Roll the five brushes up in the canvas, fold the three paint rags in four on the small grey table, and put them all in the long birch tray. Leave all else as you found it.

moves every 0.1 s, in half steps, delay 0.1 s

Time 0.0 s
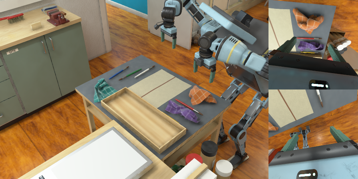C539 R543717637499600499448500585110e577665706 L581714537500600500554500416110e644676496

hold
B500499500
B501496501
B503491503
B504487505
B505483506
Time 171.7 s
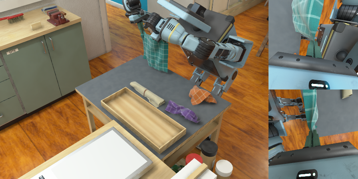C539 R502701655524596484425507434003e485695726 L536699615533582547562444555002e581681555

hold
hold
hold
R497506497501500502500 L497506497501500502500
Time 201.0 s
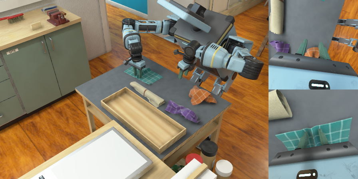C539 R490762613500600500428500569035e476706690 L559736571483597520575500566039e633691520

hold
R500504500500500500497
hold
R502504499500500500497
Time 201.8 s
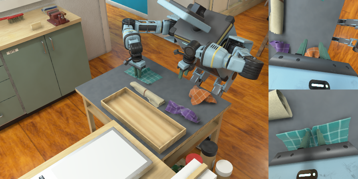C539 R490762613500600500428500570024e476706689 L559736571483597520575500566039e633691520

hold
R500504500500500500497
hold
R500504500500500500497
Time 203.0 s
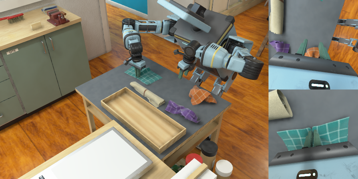C539 R490762613500600499428500569006e476706690 L559736571483597520575500566039e633691520

hold
hold
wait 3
R500500500498500501500
R501494502
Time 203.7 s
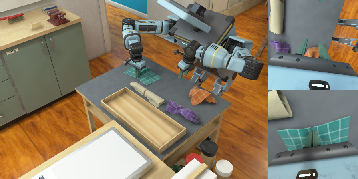C539 R491762613500600500428500569002e476706689 L559736571483597520575500566039e633691520

R501488502497500503500
R500484500496500506500
R500480500494500507500
R501478502493500505500
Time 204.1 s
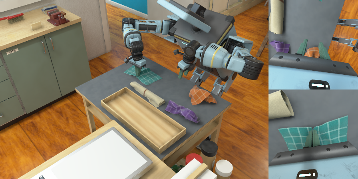C539 R491759613497600497428500569002e476705691 L559736571483597520575500566039e633691520

R501478502495500504500e502484510
R501476502494500507500e503482507
R503476501494500507500e503484507
R503476501494500507500
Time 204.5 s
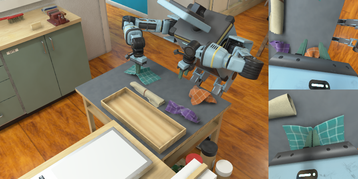C539 R491754614492599493428499569002e477702693 L559736571483597520575500566039e633691520

R501476502494500507500
R500476500494500507500
R500480500496500506500
R500482500495500504500
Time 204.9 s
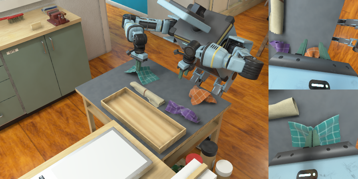C539 R491749614487598488428499569002e477699695 L559736571483597520575500566039e633691520

R500486500497500503500
R501490502497500503500 L500500500
R502494499
hold
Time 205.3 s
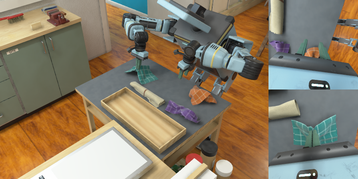C539 R491746614484598486428498569002e478698696 L559736571483597520575500566039e633691520

R500500500
hold
hold
R500496500498500501500
R500490500497500503500
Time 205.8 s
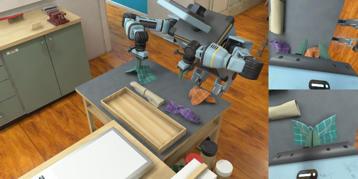C539 R491746614484598486428498569002e478698696 L559736571483597520575500566039e633691520

R500482500496500506500
R502476499494500507500
R500472500492500508500
R500468500491500510500
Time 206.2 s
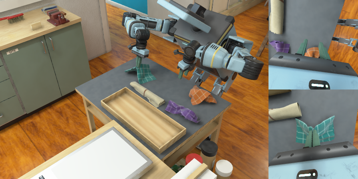C539 R491742614480596482428498569002e478697697 L559736571483597520575500566039e633691520

R500468500491500510500
R500466500491500510500
R500466500491500510500e506482508
R499468498493500509500e506478508
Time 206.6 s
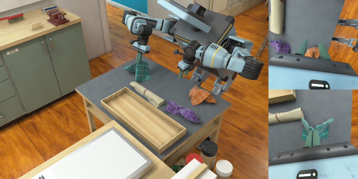C539 R492735614473593476428497569002e479694699 L559736571483597520575500566039e633691520

R497470499492500508500e507482506
R499470498492500508500e504490505
R497468499492500508500e504490505
R497468499494500507500
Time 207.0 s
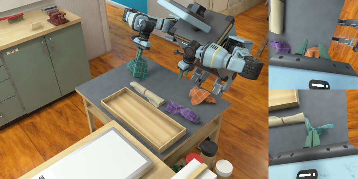C539 R491728614467590471428497570002e480691701 L559736571483597520575500566039e633691520

R497466499494500507500
R499466498494500507500
R499466498492500508500
R498468496493500509500
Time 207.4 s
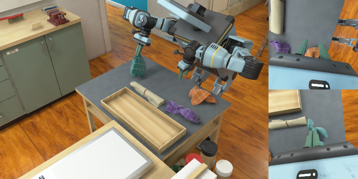C539 R491721614463587467428496570002e481688702 L559736571483597520575500566039e633691520

R497470499494500507500
R499474498496500506500
R497478499495502504500
R499482498497500503500
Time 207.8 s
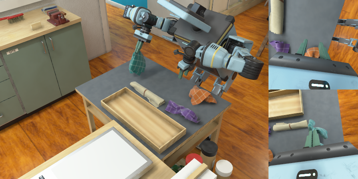C539 R491715613458583463429495570002e481686702 L559736571483597520575500566039e633691520

R498488501499500503500
hold
hold
hold
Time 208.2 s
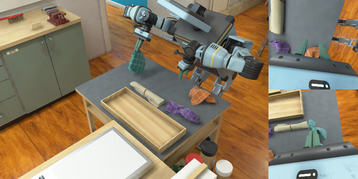C539 R490712613457582462429495570002e482685702 L559736571483597520575500566039e633691520

hold
hold
hold
hold
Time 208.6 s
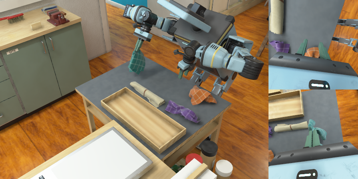C539 R490713613457582462429495570002e482685702 L559736571483597520575500566039e633691520

hold
hold
hold
hold
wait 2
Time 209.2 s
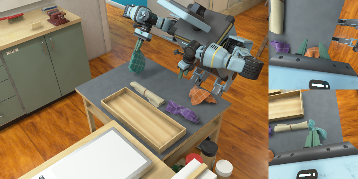C539 R490713613457582462429495570002e482685702 L559736571483597520575500566039e633691520

hold
R503492497498494501500 L496496502503500503500
R504484494498488501500 L491490504507500506500
R505478491498484501500e495514498 L488488503510500509500
R505476491498482501500 L486486504511500510500
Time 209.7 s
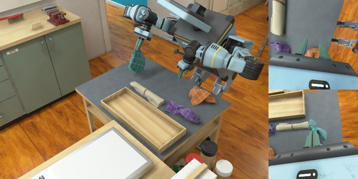C539 R491709612460581458424496565002e481686703 L558734571480595524575500566039e634692520

R506474489499480498500 L483484505513500510500
R508468488497476499500 L482480508514500511500
R510466487498472501500 L480480509516500513500
R510464487498472501500 L478478510517500514500
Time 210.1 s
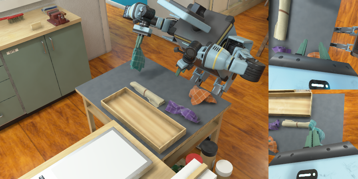C539 R493704610467581452415496553002e481687703 L554731572473591532575500566039e636694519

R511460484496470500500 L477476508518500516500
R511458484496468500500 L477474508521500517500
R511458486496468502500 L476472510521500517500
R513456484496466502500 L474472511521500517500
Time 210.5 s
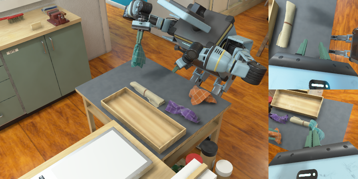C539 R495695607479580444405497532002e481687703 L549725574462581544575500566039e637698518

R513454484497464499500e502492488 L474470509521500517500
R513454484497464499500e503490486 L473470508521500519500
R513452485496464500500 L474470509523498518500
R513452485496464500500e500498491 L474468509523500518500e503514497
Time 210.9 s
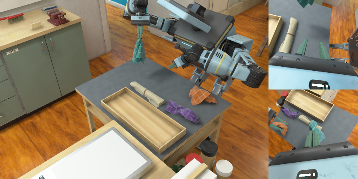C539 R498684604497578438400498502002e482685699 L543718576450566557575500566039e638703517

R513452485496464502500e503490472 L474468509521500519500e498514496
R513452485496464502500 L474468509521500519500
R513454485497464499500 L475470509522500516500
R512456488497466499500 L475470509521500517500
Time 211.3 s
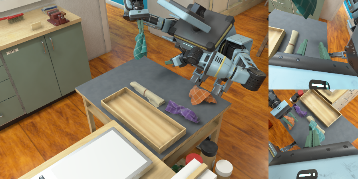C539 R501674601514577438403497475002e482683692 L537711578443549566575500566039e637707517

R512458488496466502500 L477470508521500517500
R512458488496468502500 L479472507521500517500
R512460488497470499500 L479472507520500515500
R511462491497472499500 L481474506517500514500
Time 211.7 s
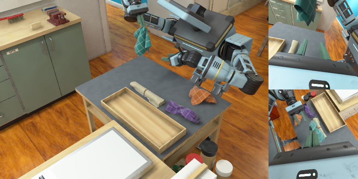C539 R504665599527576441411496455002e484681685 L533706579438533571575500566039e636711517

R509464492496474502500 L483476505516500513500
R510466493496476502500 L485478505516500513500
R508472494498478501500 L485478505514500511500
R506476493498480501500 L486482504511500510500
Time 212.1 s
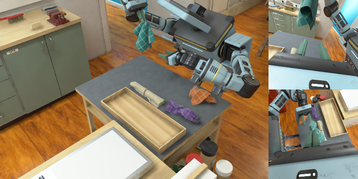C539 R506658597538575445421495438002e487677677 L529701580436518574576499565039e633716517

R504478494498484501500e517480479 L488484503510498509500
R505482496498488501500 L492488501508498508500
R504490500500492500500 L496492502504500505500
R502498499
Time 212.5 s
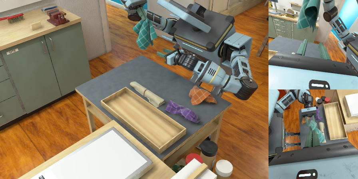C539 R507654596544574450429494430002e491673672 L527697581434509575575500566039e630720517

hold
hold
hold
hold
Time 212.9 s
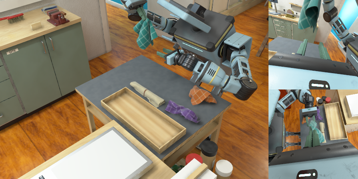C539 R507654596544575450429494429002e491673672 L527697581434509575575500566039e630720517

hold
hold
hold
hold
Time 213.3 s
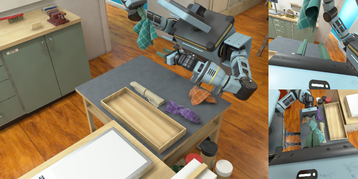C539 R507654596544574450429494430002e491673672 L527697581434509575575500566039e630720517

hold
hold
L494500507504500505497
L487498515509500507500
L478498520513500510500
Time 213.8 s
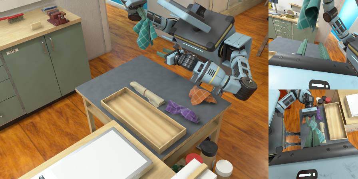C539 R507654596544575450429494430002e491673672 L526697581434507575575500566036e630721517

L475498522516500513496
L475498524517500514500
L475498524517500514500
L478498520514500511500
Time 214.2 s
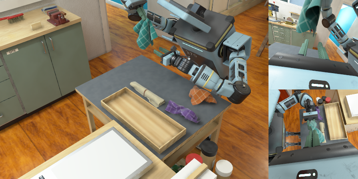C539 R507654596544575450429494430002e491673672 L520697587435491575575500566032e622732520

L485498515510498509500
L492498508507498506500
L497500503503500503497
hold
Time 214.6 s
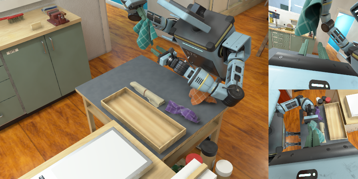C539 R507654596544575450429494430002e491673672 L518697590435483574575500566032e619736522

hold
hold
hold
L496498506
L490494513497500499500
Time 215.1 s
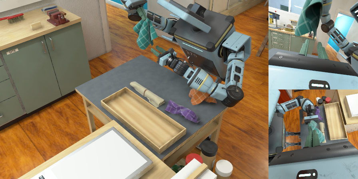C539 R507654596544575450429494430002e491673672 L517697590435482574575500566029e618737523

L485490520497500497497e482470499
L482488523e478468501
L481488526499500498500
L480490524497500499500
